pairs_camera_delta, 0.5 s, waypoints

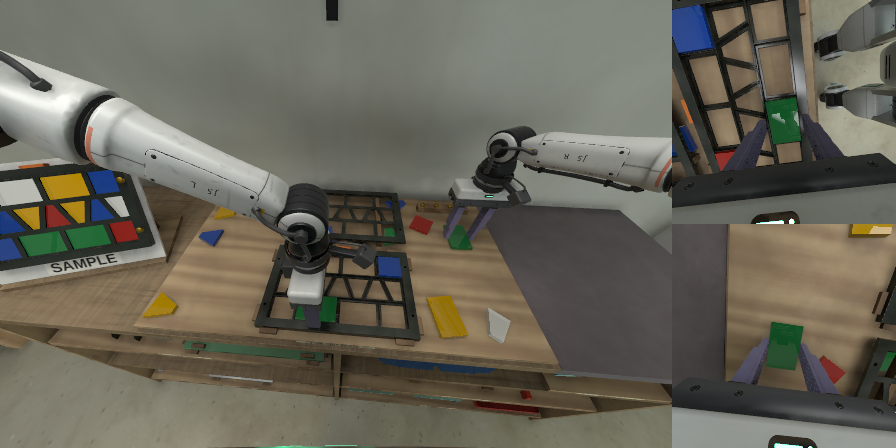R 339 27 619, 0 70 72, -100 -5 5, 54. L -40 168 469, 0 70 72, -8 71 -70, 65. Base. Head 0 46. Camera 501, 0 -70 -72

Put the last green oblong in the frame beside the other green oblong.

R: position x=-52 y=-4 z=-60 rotation rx=-0.1 ry=+11.5 rz=+11.8 grip=-14 | L: position x=-69 y=-26 z=-25 rotation rx=+0.2 ry=-11.6 rz=-12.1 grip=+5 | base forward=+0 left=+0 turn_left=+0.0
